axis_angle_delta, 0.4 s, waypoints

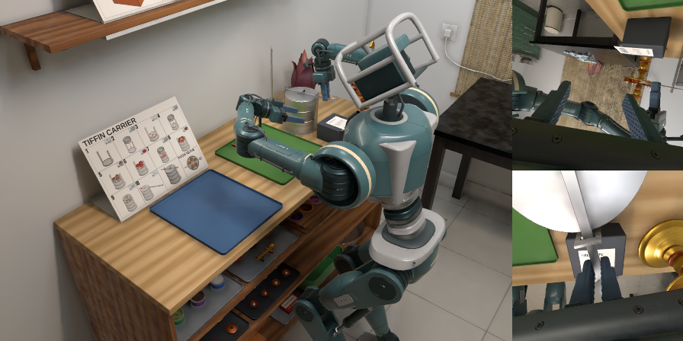R 485 -417 170, -18 -2 -98, 13 -99 0, 10. L 449 -161 206, -56 -75 -34, 80 -60 -1, 71. Base. Camera -445 1133 1050, 53 -62 -57, -77 -64 -3

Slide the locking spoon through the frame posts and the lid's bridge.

right position: 0.3 0.0 0.0; rotation: -0.11 -0.93 0.36 0.1; gripper: 0.0
left position: 0.0 0.0 0.0
base: 0.0 0.0 0.0
